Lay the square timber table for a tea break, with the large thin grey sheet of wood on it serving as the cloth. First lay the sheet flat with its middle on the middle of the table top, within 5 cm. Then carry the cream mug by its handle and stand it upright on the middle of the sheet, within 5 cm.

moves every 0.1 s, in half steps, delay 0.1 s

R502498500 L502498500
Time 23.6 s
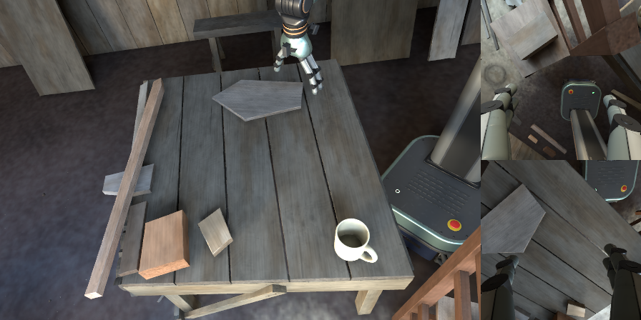C553 R514670442500600500571500430126t500425646i512574647m488574647e564617504 L627670321500600500429500571126t500575645i512426647m488426647e681637374

Rt500498499i500503499m500503499
Rt500490494i500510495m500510495
Rt500481487i500520488m500520488
Rt500476482i500524484m500524484
Rt500481485i500520486m500520486
Rt500490491
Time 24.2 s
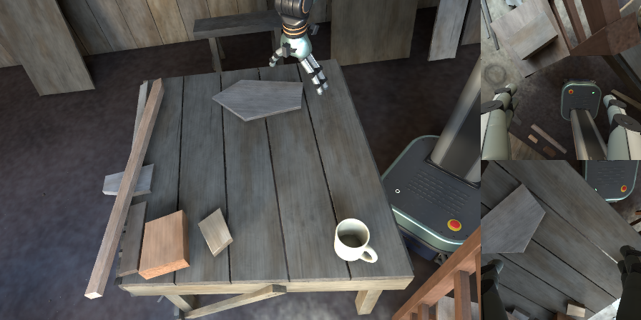C553 R514670442500600500571500430126t500404631i512595635m488595635e564617504 L627670321500600500429500570126t500575645i512426647m488426647e680637374

hold
hold
R502496504500502500500t500501500i500499500m500499500
R499492520500510498500t500505505i500494504m500494504 L506500504498500502500
R493490538502518494500 L508500508496500504500
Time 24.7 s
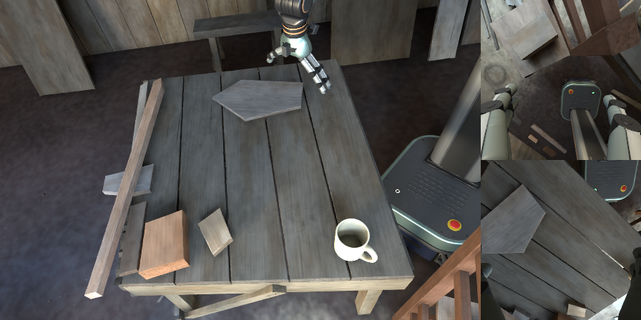C553 R514670443501600500570500429126t500399626i512601630m488601630e564616504 L627670321500600500429500571126t500575645i512426647m488426647e680637374

R488488556504530490500t500505505i500495503m500495503 L512498512494500506500
R482486571506542488500t500504503i500496503m500496503 L516498516492500508500
R480486573506546486500t500502501i500498501m500498501 L520500517490500510500
R482490573504548484500 L523500519488500510500
R484496570504548486500 L523498521488500510500
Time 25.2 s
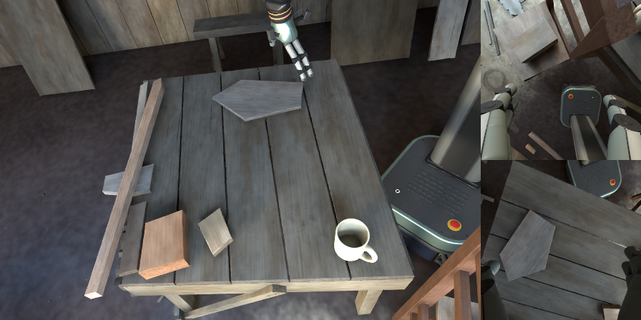C553 R510667459512599502542497409126t500405632i512594634m488594634e557601515 L631670324493599493429500571126t500575645i512426647m488426647e687638381

R484496570506546486500 L523498521490500512500
R484498568506542488500 L522500517490500510500
R484500564504536490500 L518500516490500508500
R487502554502522494500 L512500512494500506500
R491504544502510496500 L510498508496500504500
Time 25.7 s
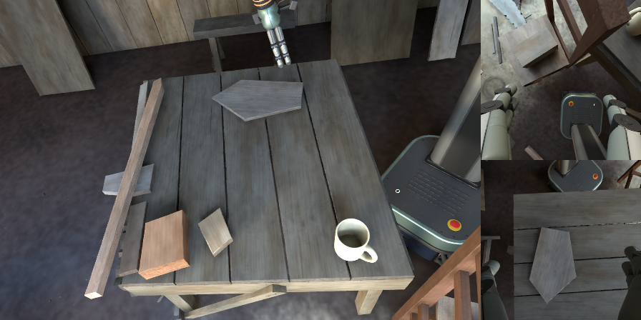C553 R505667478524597498503497400126t500405631i512594634m488594634e553586522 L635670329484597484429500571126t500575645i512426647m488426647e698638392

R497502524
hold
R502496500
hold
hold
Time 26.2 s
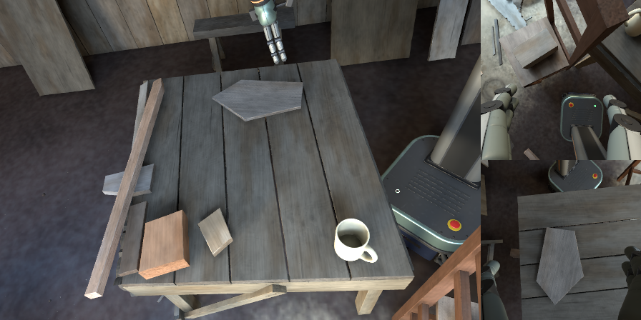C553 R504668482525597498501498400126t500405631i512594634m488594634e553583523 L636670330483597482429500571126t500575645i512426647m488426647e700638394

hold
R506496500 L504500502
hold
R506496500 L504498500
hold
hold
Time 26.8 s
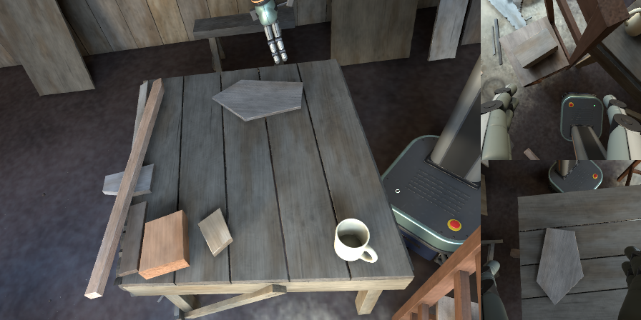C553 R504668482525597498501498400126t500405631i512594634m488594634e553582523 L636670330483597482429500571126t500575645i512426647m488426647e700637394

hold
R502500502 L504502500
R502508502e500510500 L504510500e502512500
R502522500e498522500 L502524500e500526500
R502534498e500534500 L502536500e498538500
R502544500e502548500 L502544500e500542502
